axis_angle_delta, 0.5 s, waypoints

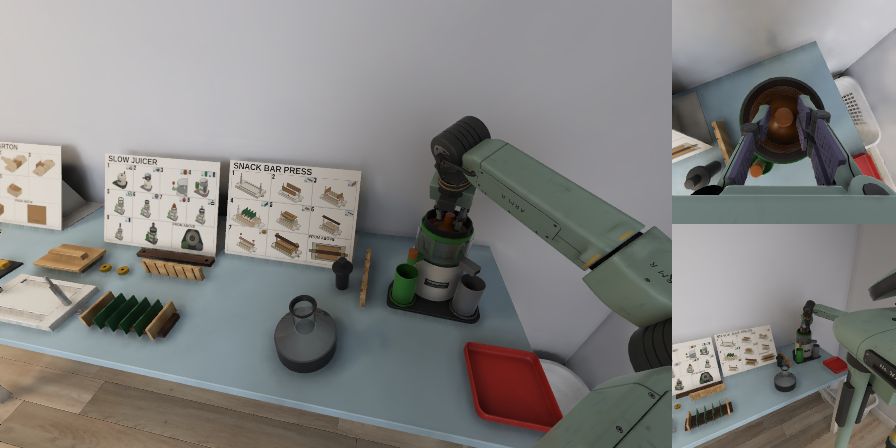R 854 40 239, 51 -7 -86, -12 -99 1, 34. Base. Camera 235 39 605, 73 36 -58, 45 -90 0

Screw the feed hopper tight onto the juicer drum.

position: -1.0 0.8 2.4; rotation: -0.13 0.07 0.99 0.5; gripper: 3.6
base: 0.0 0.0 0.0
